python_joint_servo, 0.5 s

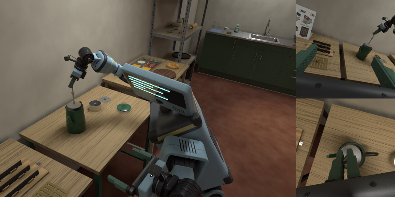R joints 143 22 -72 60 -102 97 31, 690 -187 1120, 46 5 -89, 11 -99 0, 7. L joints 42 62 76 128 -64 88 16, 304 424 1185, 84 -53 -12, -51 -84 16, 110. Torso joints 297. Base. Camera 265 888 1699, -2 -87 -50, -100 -3 9
right.servo_j([2.500, 0.390, -1.251, 1.055, -1.776, 1.701, 0.536])
right.gripper.move(0.007)
left.servo_j([0.726, 1.079, 1.326, 2.229, -1.125, 1.538, 0.278])
left.gripper.move(0.110)
torso.move(0.297)
base.move(0.000, 0.000, 0.000)

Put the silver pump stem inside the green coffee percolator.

right.servo_j([2.442, 0.441, -1.258, 1.156, -1.791, 1.665, 0.581])
right.gripper.move(0.000)
